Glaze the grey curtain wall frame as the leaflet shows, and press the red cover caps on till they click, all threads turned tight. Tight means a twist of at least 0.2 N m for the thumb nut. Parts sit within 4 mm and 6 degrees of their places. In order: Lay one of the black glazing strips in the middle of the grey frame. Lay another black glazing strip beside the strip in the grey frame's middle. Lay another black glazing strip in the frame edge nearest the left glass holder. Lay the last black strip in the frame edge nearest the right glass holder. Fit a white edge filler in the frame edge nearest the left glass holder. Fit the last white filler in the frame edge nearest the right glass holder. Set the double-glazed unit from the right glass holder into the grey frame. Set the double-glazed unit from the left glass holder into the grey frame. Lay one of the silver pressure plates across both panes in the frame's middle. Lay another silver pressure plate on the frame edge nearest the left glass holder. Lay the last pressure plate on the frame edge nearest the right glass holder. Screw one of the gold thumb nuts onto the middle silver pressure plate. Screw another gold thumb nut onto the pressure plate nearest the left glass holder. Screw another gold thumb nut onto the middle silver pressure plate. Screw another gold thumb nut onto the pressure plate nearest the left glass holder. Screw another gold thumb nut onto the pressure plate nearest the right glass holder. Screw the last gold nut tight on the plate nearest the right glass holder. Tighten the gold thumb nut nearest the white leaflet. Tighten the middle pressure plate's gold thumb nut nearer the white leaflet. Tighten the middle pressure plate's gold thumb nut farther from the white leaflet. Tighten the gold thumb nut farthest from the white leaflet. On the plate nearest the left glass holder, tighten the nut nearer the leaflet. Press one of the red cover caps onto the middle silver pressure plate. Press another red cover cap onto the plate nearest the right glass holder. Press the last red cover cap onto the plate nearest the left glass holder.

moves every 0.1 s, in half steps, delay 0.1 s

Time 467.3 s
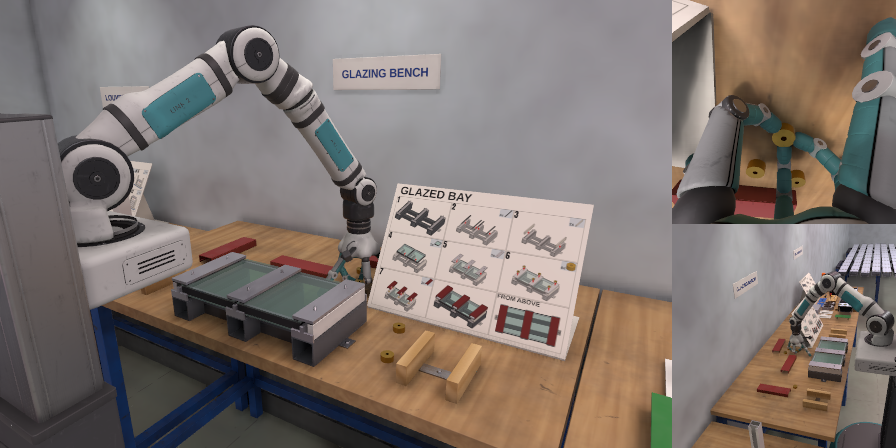C517 R512628528500600499470501595020t500482632i610464632m511514632r490515632l389464631e457489488

R484472510i494502505l506502505
R474448516i494502505r502496497l506502505
R467422522t500505497i494502504l506502505
R467402517i494502504l506502504
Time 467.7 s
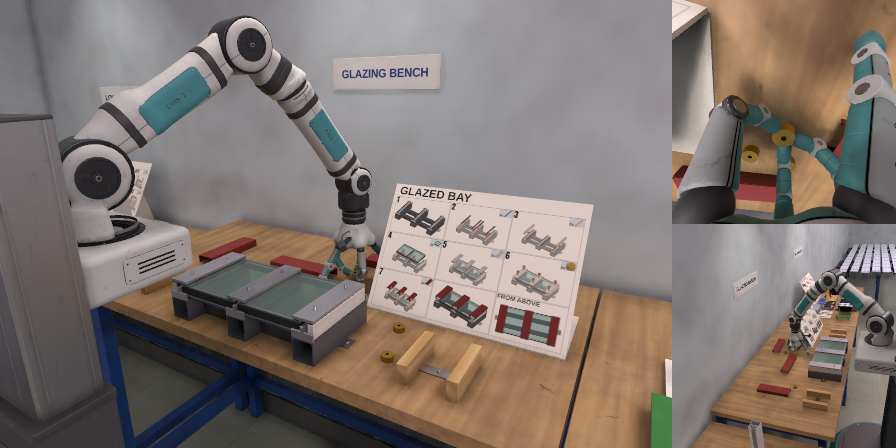C517 R508621531500600500470501595020t500482632i603467637m511514632r489515633l396466636e454485488

R474388507i493502504m497497497r503495497l506502504
R461398494t500506496i493502504m496496497l506502504
R428422483i493502504r503495496l507502504
R401454474i494502503
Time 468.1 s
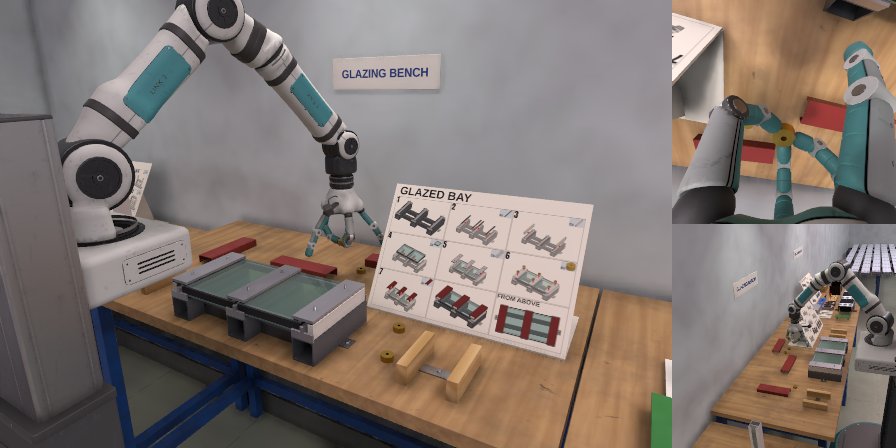C517 R500600532501600500470500595020t500482632i595469642m511514632r489515633l403468641e443471483

R391478464i495502502
R397494447l503501501
R411500423
R431500404l503501501
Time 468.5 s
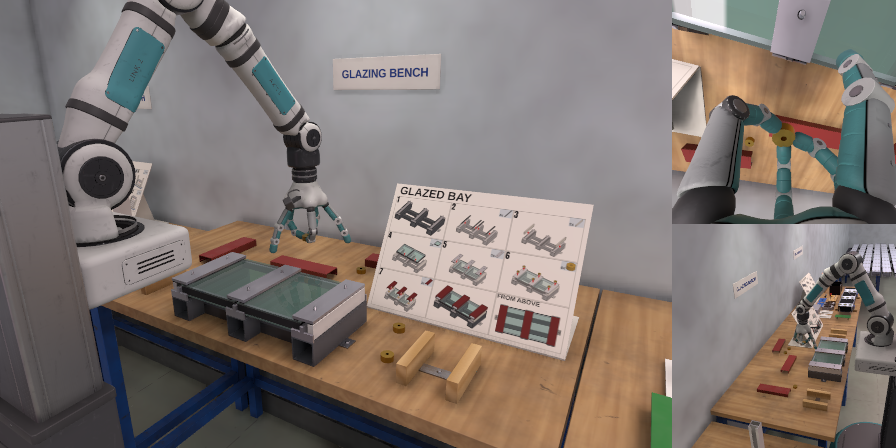C517 R478595523501600500470501595020t500482632i589471645m510514632r489514632l408470644e429460475

R451500396
R466504405
R475510428
R484510454
